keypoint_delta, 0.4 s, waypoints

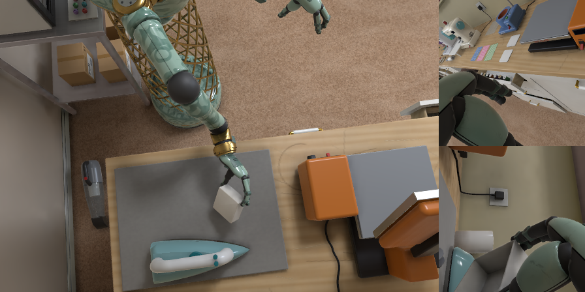R 34 932 44, -20 46 -86, 72 -53 -45, 77, tips 12 -5 105, 18 87 105, 4 82 106. L 193 725 449, 0 100 0, -92 0 40, 81, tips 13 10 103, 18 -89 104, 3 -89 105. Camera 1889, 0 98 19, 100 0 0

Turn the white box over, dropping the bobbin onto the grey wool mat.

R514514505476442482475493503t501510502i500496501m500492499 L500500500501500501501500500
